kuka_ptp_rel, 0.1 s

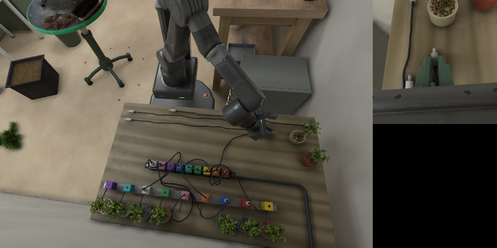R joints -42 34 71 44 52 109, 472 475 18, -3 71 -71, 100 4 0, 11. Torso joints 254. Base. Camera 784 221 740, -40 -11 -91, -11 99 -7

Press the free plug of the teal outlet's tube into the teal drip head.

PTP_REL {A1 -0.71, A2 -0.56, A3 -2.19, A4 -3.74, A5 2.83, A6 1.25}
GRIP(0.2)
